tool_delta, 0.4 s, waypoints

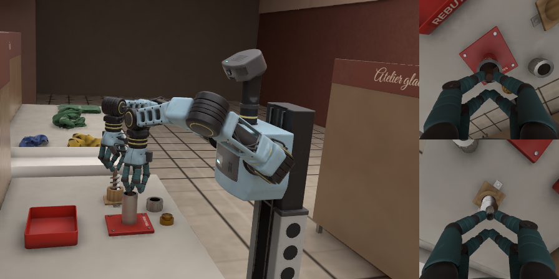R -321 451 1457, 0 100 0, -61 0 -79, 8, tips 19 -10 131, 19 14 131, -19 5 130, -19 -6 130. L -197 448 1239, 0 100 0, 26 0 96, 8, tips 18 12 131, 19 -12 131, -19 -4 130, -19 7 130. Base. Camera 580, 2 22 98, 100 -8 0

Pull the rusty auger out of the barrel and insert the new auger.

R528514416500500500492t500512495i500481491m500482490r500517490 L499500410500500500492t500489495i500519491m500518490r500483491
